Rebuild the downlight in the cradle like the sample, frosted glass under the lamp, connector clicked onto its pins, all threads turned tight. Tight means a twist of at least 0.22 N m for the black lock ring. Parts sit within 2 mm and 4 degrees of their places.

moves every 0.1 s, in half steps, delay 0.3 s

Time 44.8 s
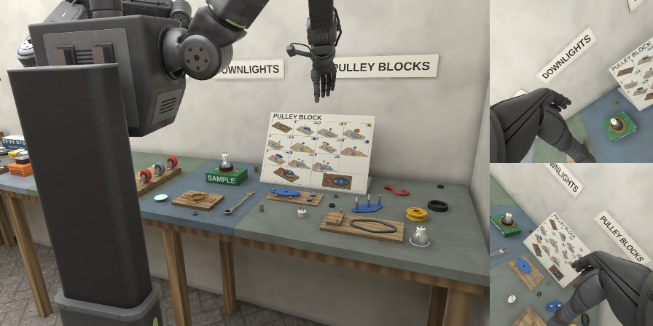C518 R551538506500600500527500596081t513490603i518589604m503590605r489590602l476588586e528446428 L459518579500600500473500404081t513510603i518411604m503410605r489410602l476412586e378466539

hold
hold
hold
hold
Li499500500m500510501r500506501l500501500
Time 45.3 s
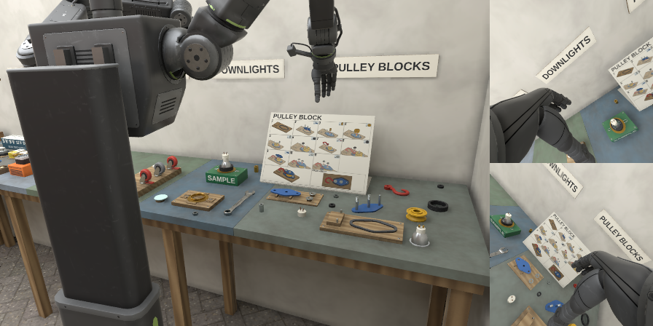C518 R551538505500600500527500596081t513490603i518589604m503590605r489590602l476588586e528446429 L459518579500600500473500404081t513510603i518411604m503410605r489410602l476412586e378466540

Li497500500m500537490r500528499l501515506
Li496500500m501550470r501552479l504541500
Li496500500m502538462r502548457l506553479
Lm502517470r500527459l504538462
Ll501515465
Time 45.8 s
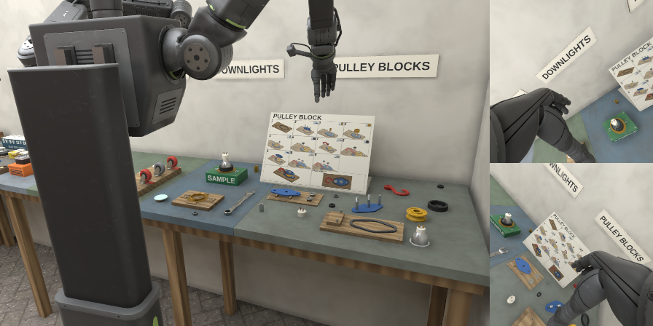C518 R551538505500600500527500596081t513490603i518589604m503590605r489590602l476588586e528446429 L459518579500600500473500404080t513510603i517411604m503425605r489419603l477416588e378466540

Lm500502494l500500483
Lm500500496l500499494
Lm500500497r501500498
Ri498500500m500490501r500495501l500499500
Ri497500500m500463490r500472498l501485506 Ll501500499
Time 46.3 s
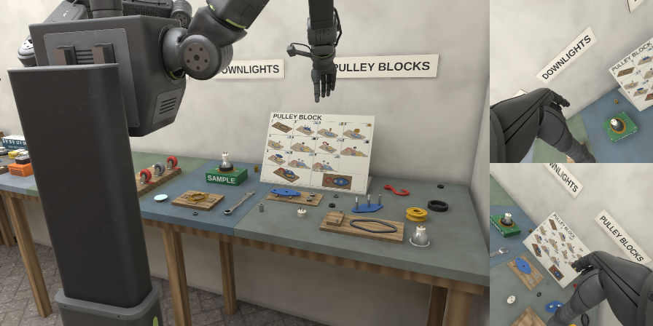C518 R551538506500600500527500596081t513490603i518589604m503590605r489590602l476588586e528446429 L459518579500600500473500404060t513511603i513412604m505464565r491467559l481467552e378466540

Ri496500500m501450470r501448478l504459500 Lr500499498
Ri497500500m502462462r502453460l506447479
Rm502483470r501474458l504463462
Ri499500500r501493476l501485465
Rm500498494r500499493l501499484
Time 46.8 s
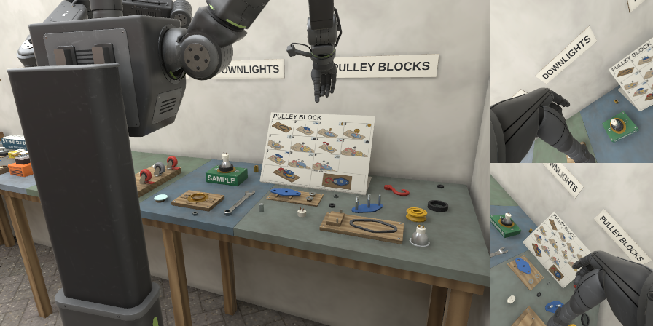C518 R551538505500600500527500596069t513490603i515589604m504554595r491560599l478570591e528446429 L459518579500600500473500404060t513511603i513412604m505463562r492467557l482467550e378466540

Rm500500496r500500496l501500495
R496502506500498500500t500505501i500496501m500500497l501501497 L492506495t500495501i500505501
R490512519500492502500t500510501i500490501 L485520491t500490501i500511501
R484526545502484504500t500512501i500489501 L471544486t500488501i500512501
R478546576502474506500t500513500i500487500 L454574478t500495501i500504500
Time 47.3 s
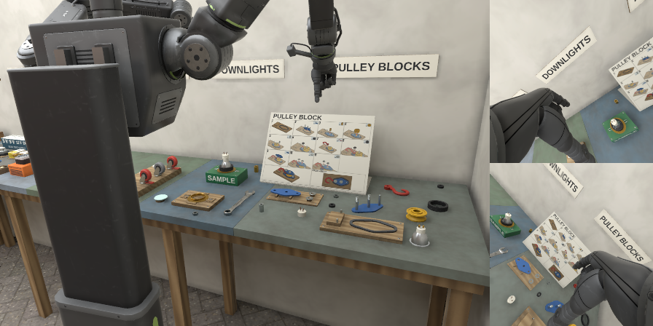C518 R551538505500600500527500596061t513490603i513589604m505537563r491534558l482532552e528446429 L459518579500600500473500404060t513511603i513413604m505463562r492466556l482467550e378466540

R480566605507470509500t500512500i500487500 L440602471t501477500i501518500m500500498r500500498l500500499
R492584626513474513500t500512500i500487500 L427622464t500496500i500501500m499500500r500501500l500500499e445540514
R523598620519488514500t500507500i500494500 L421634460t500487500i500512500m500500499r500500499e443546514
R569604588523512514500t501523496i501479496m500500498r500500498l500500499 L417640457t499502499i499498499m500500501r500500501l500500501e445554514
R611604539521532512500t500501500i500498500m499500500r500500499l500499500 L417642455t500506499i500494499e447562514
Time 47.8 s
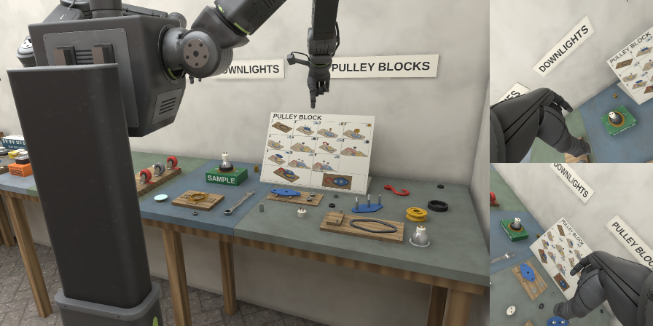C518 R548545518496600501514500599033t513508604i513570605m505537562r491534556l482533550e536452436 L452530576500600500473500404031t513491606i513432607m505463561r492466555l482467550e373470541

R637596487517548507500t500502500i500496500m500500501 L415640453t500508499i500491499e449570512
R645590443510554503500t499493501i499508501m500500501r500500501l500500501 L415640453e453576510
R643582413502556500500 L415640453e447592508
R635576392496554498500 L415642455e442610503
R628570378494554498500 L415644457e436622495
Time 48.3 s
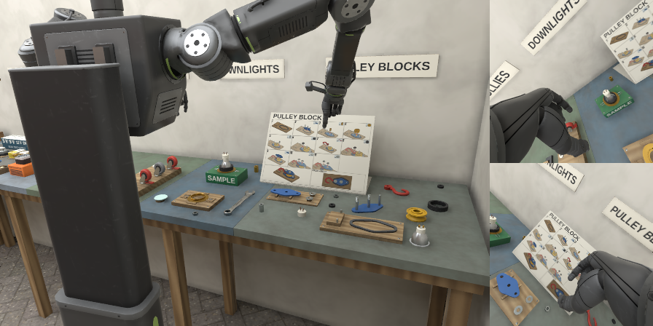C518 R564565531488598513525490596017t513518604i513559605m505537562r491534555l482532550e552477445 L437557569500600500473500404037t513494604i513427606m505463562r492466556l482467550e362480544

R617564363490552495500 L415644457e433628483
R608560352488552495500 L417642457e432630471
R599554341486550495500 L421640458e439622463
R591550335486548495500 L429636462e447616458
R582546330484546497500 L444622471e467596463
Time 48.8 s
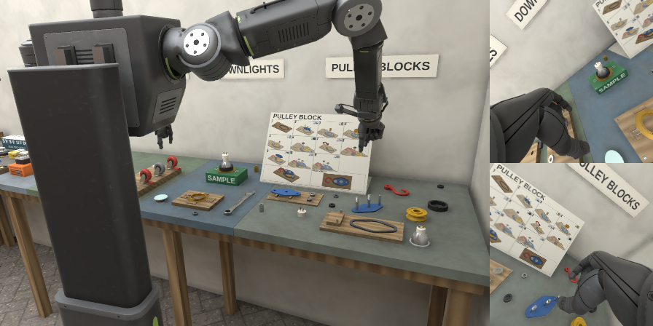C518 R590580510493599514557492582021t512516604i512563605m505537562r491534556l482533550e554484441 L421585561500600500473500404038t513496604i513425605m505463562r492466556l482467550e350500544

R572544325482546497500 L463598481e486572475
R561552336484542497500 L481568490e501546488
R549570365486534497500 L490540495
R534582402488524497500
R521578441
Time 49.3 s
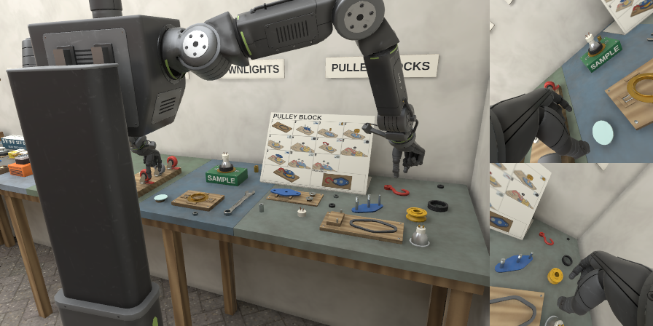C518 R606590479498600506579498561021t512516604i512563605m505537562r491534556l482533550e554486436 L410609555500600500473500404038t513496604i513425605m505463562r492466556l482467550e341521537

R509560467496508498500
R501534484
hold
hold
hold
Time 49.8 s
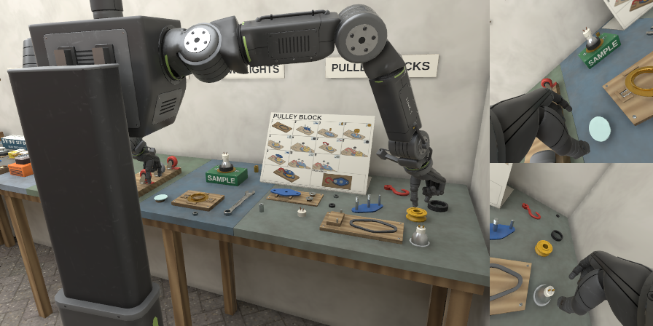C518 R612604464499600500587501550021t512516604i512563605m505537562r491534556l482533550e555497434 L410613555500600500473500404038t513496604i513425605m505463562r492466556l482467550e341525537

hold
hold
hold
R496496498
R496494496 L496498498
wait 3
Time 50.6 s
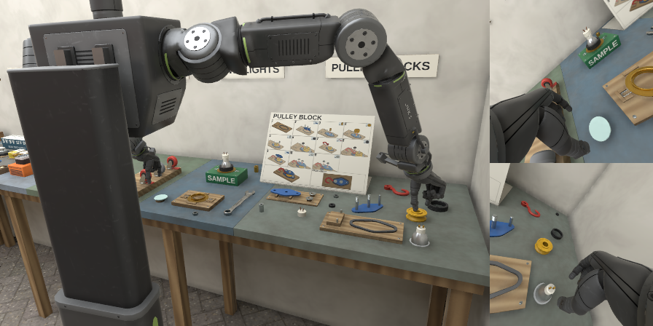C518 R612605463500600500587500549021t512516604i512563605m505537562r491534556l482533550e556499434 L410613555500600500473500404038t513496604i513425605m505463562r492466556l482467550e341525537

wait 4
R496498500
R495506508498494500500
R492516521496484504500
R489524533494472506500
R491524539493460507500
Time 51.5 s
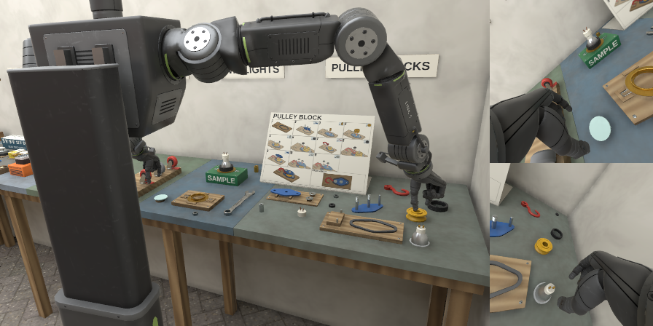C518 R612605463500600500587500549021t512516604i512563605m505537562r491534556l482533550e556499434 L410612555500600500473500404038t513496604i513425605m505463562r492466556l482467550e341524537

R495520534496450506500e484580445 Le502500500
R503510516498446504500e478584444
R509500493504446500500e474580446
R514488475508452497500e470574443
R515484461511460493500e470562447
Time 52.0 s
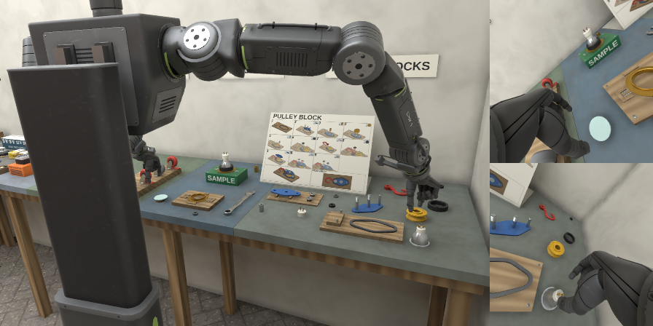C518 R611609469497600496576505565021t512516604i512563605m505537562r491534556l482533550e554508427 L410612555500600500473500404038t513496604i513425605m505463562r492466556l482467550e342524537

R511486461511472493500
R506490472
hold
hold
hold
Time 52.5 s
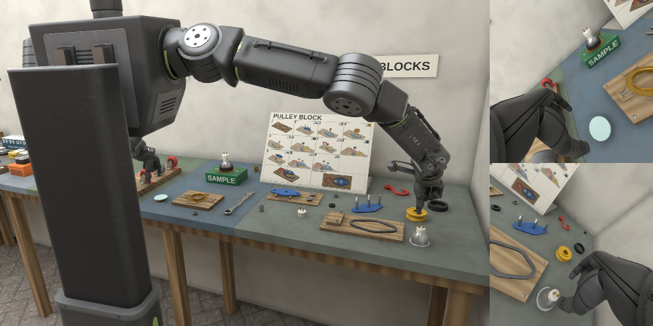C518 R613609465499600498553502584021t512516604i512563605m505537562r491534556l482533550e549522418 L410612555500600500473500404038t513496604i513425605m505463562r492466556l482467550e341524537

hold
hold
L502516498
L508534499
L514560499
